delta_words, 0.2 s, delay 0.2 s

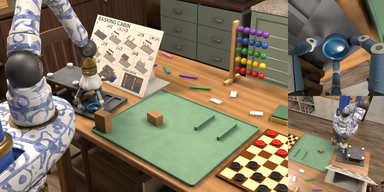R -240 805 1388, -1 100 -1, -34 -2 -94, 67, tips 0 -41 146, 36 21 147, -36 21 147. Base. Camera 840, -2 48 88, 100 4 0

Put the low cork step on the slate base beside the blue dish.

R right 11 up 29 near 5 tipaway 0 open 8t500496501i504502500m496502500 B500500500
